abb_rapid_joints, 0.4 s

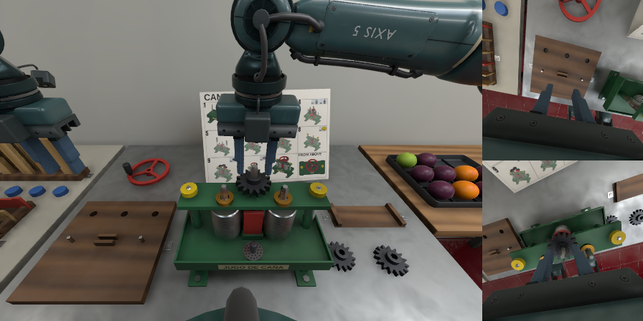R joints 115 20 -88 102 -65 96 -92, 371 -23 222, 0 0 -100, -7 -100 0, 38. L joints 125 69 -102 110 109 -105 43, 383 330 212, 0 0 -100, 1 -100 0, 37. Torso joints 292. Base. Head 0 38. Camera 116 0 433, 79 0 -61, 0 -100 0
T_ROB_R: MoveAbsJ [114.9,20.0,-87.7,102.2,-65.0,95.5,-92.4], vmax, fine, tool0;
T_ROB_R: g_MoveTo 37.6;
T_ROB_L: MoveAbsJ [124.7,69.0,-102.0,110.4,109.2,-104.8,43.0], vmax, fine, tool0;
T_ROB_L: g_MoveTo 37.4;
Set_torso [291.9];
Set_base [0.0,0.0,0.0];
Set_head [0.1,37.8];

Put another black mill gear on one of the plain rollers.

T_ROB_R: MoveAbsJ [117.2,23.5,-84.9,102.3,-62.2,99.7,-94.2], vmax, fine, tool0;
T_ROB_L: MoveAbsJ [124.7,69.0,-102.0,110.4,109.2,-104.8,43.1], vmax, fine, tool0;
T_ROB_L: g_MoveTo 37.1;
Set_head [0.0,37.8];
